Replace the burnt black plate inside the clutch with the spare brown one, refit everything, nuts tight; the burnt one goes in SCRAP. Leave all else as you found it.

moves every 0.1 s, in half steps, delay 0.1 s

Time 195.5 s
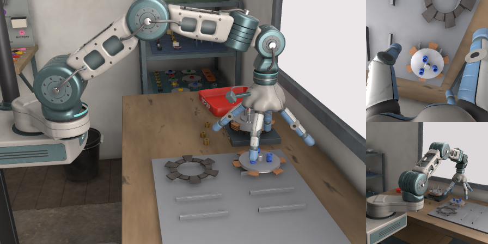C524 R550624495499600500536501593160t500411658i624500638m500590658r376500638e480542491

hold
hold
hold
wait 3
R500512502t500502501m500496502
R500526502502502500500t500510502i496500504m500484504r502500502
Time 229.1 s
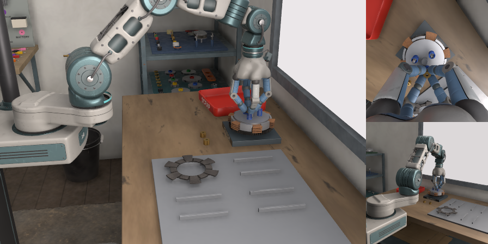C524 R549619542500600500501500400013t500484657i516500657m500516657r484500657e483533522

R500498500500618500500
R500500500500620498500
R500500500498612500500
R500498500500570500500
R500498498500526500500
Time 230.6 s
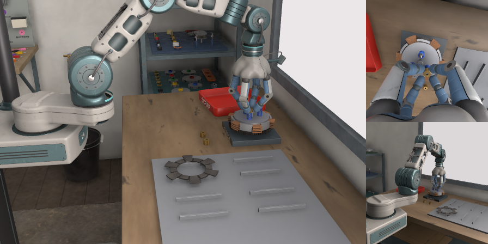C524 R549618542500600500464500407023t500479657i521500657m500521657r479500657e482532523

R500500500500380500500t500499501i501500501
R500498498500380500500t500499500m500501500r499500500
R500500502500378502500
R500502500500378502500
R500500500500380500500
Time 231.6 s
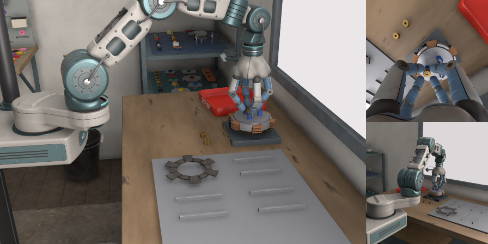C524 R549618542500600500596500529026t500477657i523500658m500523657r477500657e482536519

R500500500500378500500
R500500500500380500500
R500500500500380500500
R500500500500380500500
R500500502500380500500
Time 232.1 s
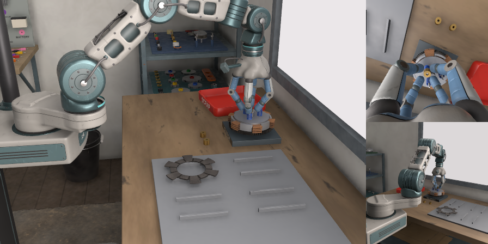C524 R549618542500600500516500599026t500477657i523500658m500523657r477500657e483538517

R500500500500380500500e501510496
R500502500498378500500
R500504500500378500500
R498504502500380500500
R500504498500388500500e499512494
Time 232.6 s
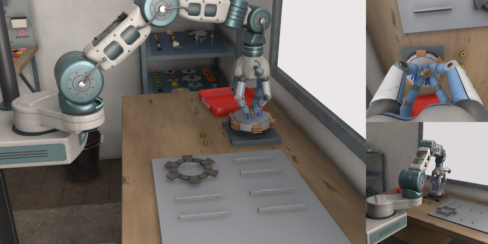C524 R549618542499600500418500558026t500477657i523500658m500523657r477500657e483540517

R500502498500428500500
hold
hold
hold
R500500500500504500500t500504500i495500500m500496500r505500500
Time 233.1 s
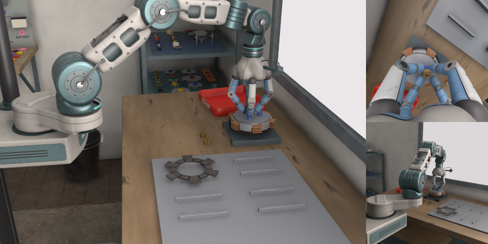C524 R549619542499600500400500508026t500477657i523500658m500523657r477500657e483541516

R500500500500506500500r509500500
R500498500500508500500t500504500i495500500m500496500r504500500
R500498500500510500500t500505500i495500500m500496500r505500500
R500500500500510500500i495500500m500496500r499500500
R500500500500518500500t500499500i499500500m500496501
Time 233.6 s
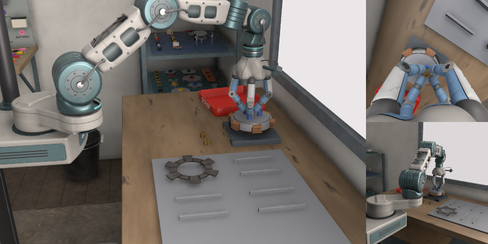C524 R549619542499600500401500513018t500482657i518500658m500518657r482500658e483541516

R500500500500556500500t500503498i495500497m500497498r505500497
R500502500500596498500t500507496i489500494m500491495r513500494
R500500500500616498500t500511495i484500492m500487492r516500493
R500500500500620500500i484500491m500485492r516500492
R500500500500620500500t500511494i482500490m500484491r517500491
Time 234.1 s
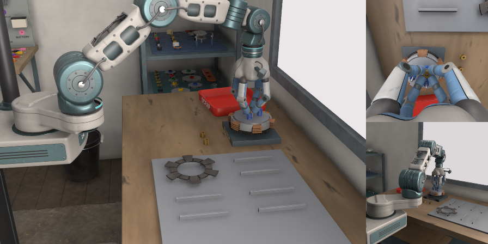C524 R549619542500600500427500568014t500483657i516500658m500516657r483500657e482540517

R500498500500620500500i481500490r518500491e500498502
R500498500500618500500m500484491
R500498500500618500500t500511495i482500490
R500498500500620500500
R500498500500620500500
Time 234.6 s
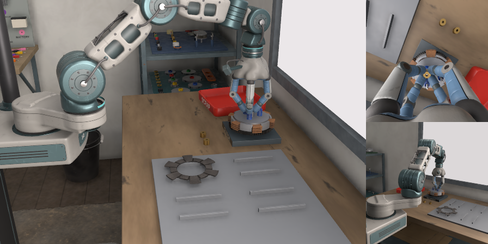C524 R549619542500600500527500596013t500484656i516500657m500516657r484500657e483538518

R500500500500618500500
R500500500500618500500e500498500
R500498500500620500500
R500500500500620500500
R500500500500620500500
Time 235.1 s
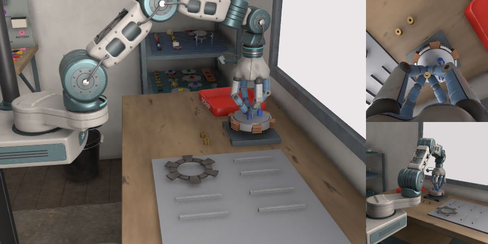C524 R549619542500600500598500519013t500484657i516500657m500516657r484500657e483537519

R500498498500618500500
R500500498500618500500
R500500500500620498500
R498500500500620498500e497496503
R498500500500620500500
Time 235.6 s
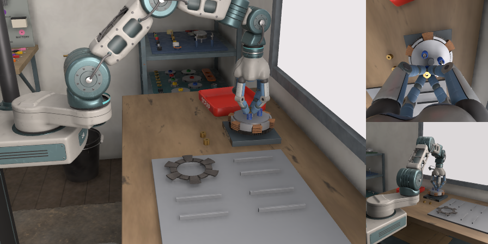C524 R549619542500600500562500422013t500484657i516500657m500516657r484500657e483534521

R500500500500620500500
R500500500500620500500
R498500500500618500500
R498500500500618500500
R500500500500620500500
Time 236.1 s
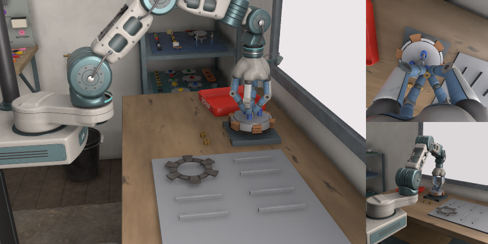C524 R549619542500600500458500409013t500484657i516500657m500516657r484500657e483533523

R500500500498612500500
R500500500498570500500
R500500500500526498500
Rm501483491
hold
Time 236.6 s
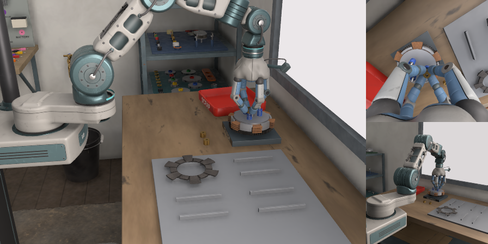C524 R549619542500600500407500463013t500484657i516500657m500516657r484500657e482532525

Rt500508496i486500493m501487493r514500493
R500498500500496500500t500503499i495500498m500496498r505500498
R500498500500486500500t500499500i501500500m500501500r499500500
R500498500500446500500t500497500i503500500m500503500r497500500e502504489
R500496500500406500500t500495500i505500500m500505500r495500500
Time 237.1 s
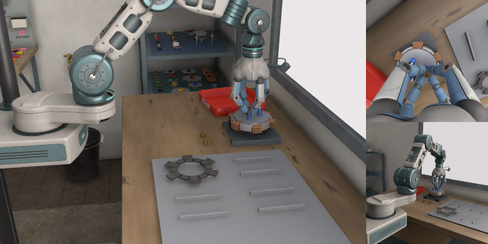C524 R549619542500600500409500458015t500483657i517500658m500517657r483500658e482532525

R500496500500386500500
R500496500500382500500t500498500i504500500m500502500
R498498500500380500500t500499500m500501500r498500500
R500498498500380500500t500499500m500501500
R500500500500380500500
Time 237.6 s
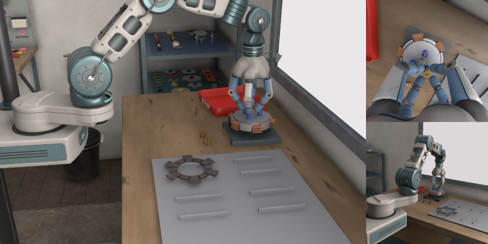C524 R549618542500600500485500401024t500478657i523500658m500522657r478500658e482533522

R500500500498380500500e504514489
R500500500500380500500
R500500500500382502500
R500500500500382502500
R500500502500380500500
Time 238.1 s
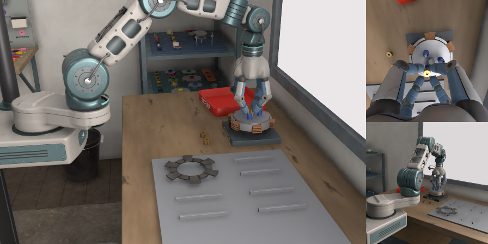C524 R549618542500600500581500442026t500477657i523500658m500522657r477500658e483535520

R500500498500380500500
R500500500500382500500
R500500502500382500500
R500500500500380500500
R500500500500380500500e500512492
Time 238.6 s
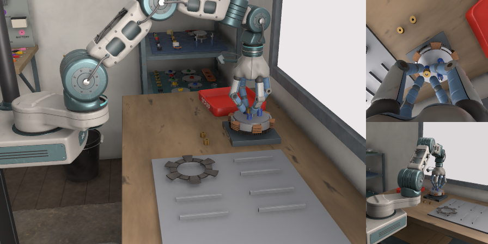C524 R549618542500600500589500546026t500477657i523500658m500522657r477500658e483536519

R500500500500380500500
R500502498500382500500
R500502500500382500500
R500504502500380500500
R500504500500388500500
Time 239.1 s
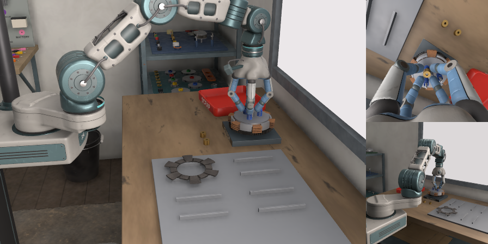C524 R549619542500600500499500600026t500477657i523500658m500522657r477500658e483538517

R500504498500430500500
R500500500500474500500
hold
hold
R500500500500504500500t500504500i494500499m500496500r506500499
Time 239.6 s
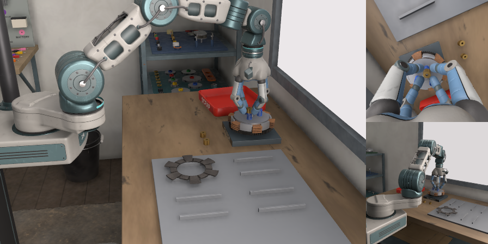C524 R549619542500600500448500585026t500477657i523500658m500522657r477500658e483539517

R500500500500508500500
R500500500500508500500t500505500i494500500m500496500r505500500
R500500500500508500500t500505500i495500500m500496500r504500500
R500500498500510500500t500505500i501500500m500496500r502500500
R500500500500520500500t500499500i501500500m500496501r499500500
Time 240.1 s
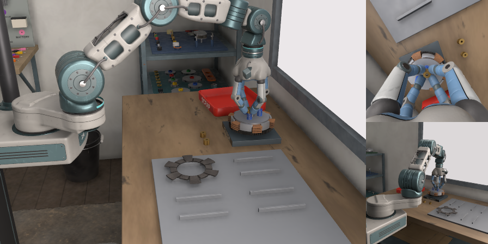C524 R549619542500600500453500588017t500482658i518500658m500518657r482500658e483539517

R500500500500556500500t500504498i492500497m500494498r507500497e500500500
R500502500500596500500t500511494i482500491m500485491r517500491
R500502498500614500500t500518490i474500485m500476484r526500485
R500500500500618500500t500518490i474500484m500475483r527500484
R500500500498620500500r526500484e501498506
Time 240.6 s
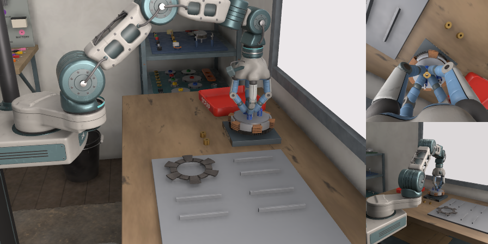C524 R549619542500600500512500599013t500484657i516500657m500516657r484500657e483538518

R500498500500620500500
R500498500500618500500
R500498500500618500500
R500500500500618500500
R500498500500620500500
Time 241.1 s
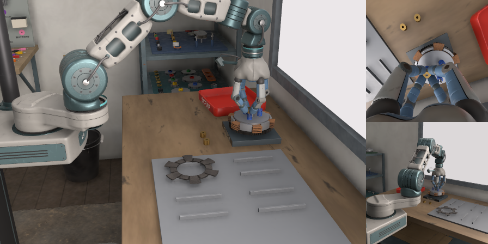C524 R549619542500600500594500535012t500484657i516500657m500516657r484500657e483537519

R500498500500620500500e498496500
R500500500500618498500
R500500500500618498500
R500500500500620500500
R500498500500620500500
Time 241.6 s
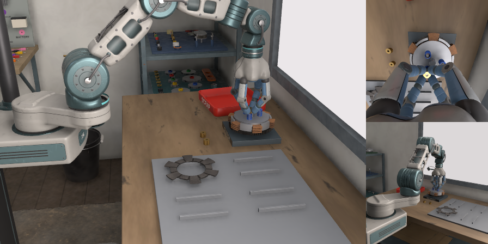C524 R549619542500600500574500433012t500484657i516500657m500516657r484500657e483535521

R500498500500620500500
R500500500500620498500
R500500500500620498500e497496503
R500498500500620500500
R500500500500614500500
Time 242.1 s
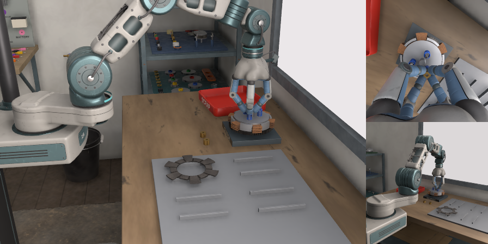C524 R549619542500600500475500403012t500484657i516500657m500516657r484500657e483533523

R500500500500586500500
R500500498500556500500
R498500498500542500500t500515492m499473483
R498500498500540500500
R498500498500538500500
